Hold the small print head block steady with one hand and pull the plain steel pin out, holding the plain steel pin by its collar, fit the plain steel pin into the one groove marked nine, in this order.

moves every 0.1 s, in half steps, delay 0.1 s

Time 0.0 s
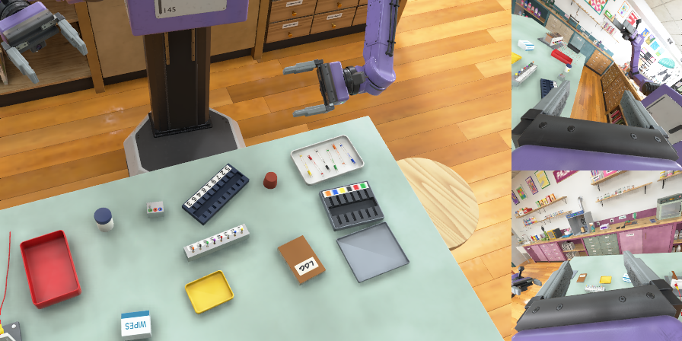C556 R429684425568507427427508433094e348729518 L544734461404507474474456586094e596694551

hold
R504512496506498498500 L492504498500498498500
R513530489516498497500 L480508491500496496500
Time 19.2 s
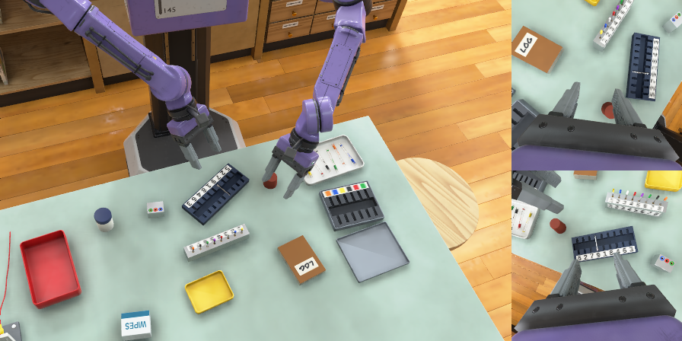C556 R498773437540585467436500423061e408683482 L541779422467587463425500566060e582711521

done
